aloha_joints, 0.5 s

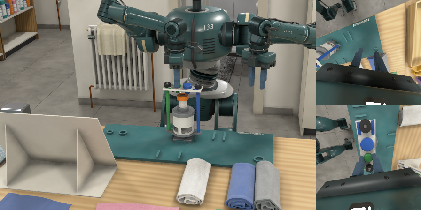R joints 121 16 -106 93 -61 82 154, 426 -16 244, 1 0 -100, 99 13 1, 24. L joints 103 56 -82 102 102 -107 -163, 440 274 257, 0 0 -100, 52 85 0, 34. Torso joints 414. Base. Camera 2061 303 886, -89 -22 -40, -22 98 -4
[1.800, 0.977, -1.433, 1.779, 1.774, -1.859, -2.851, 0.30, 2.115, 0.273, -1.852, 1.631, -1.061, 1.433, 2.691, 0.22, 0.414, 0.000, 0.000, 0.000]

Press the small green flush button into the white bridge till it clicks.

[1.800, 0.977, -1.433, 1.780, 1.774, -1.859, -2.851, 0.30, 2.111, 0.276, -1.850, 1.628, -1.057, 1.432, 2.687, 0.33, 0.414, 0.000, 0.000, 0.000]
